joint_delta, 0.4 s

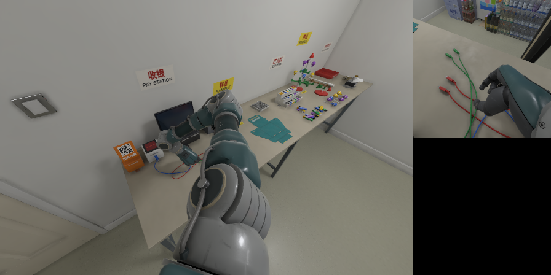R joints 50 81 -87 91 79 -91 -124, 255 -542 908, -9 -57 -81, -86 46 -23, 13, tips 15 27 125, 15 66 125, 6 44 74, -10 40 66, -21 39 59. Torso joints 825. Base. Head -75 45. Camera 72 -85 1549, 18 -68 -71, -97 -26 0

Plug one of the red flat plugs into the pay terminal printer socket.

R493420424214562457349501t500500500i500501500m500500500r500500500l500500500 B500500500
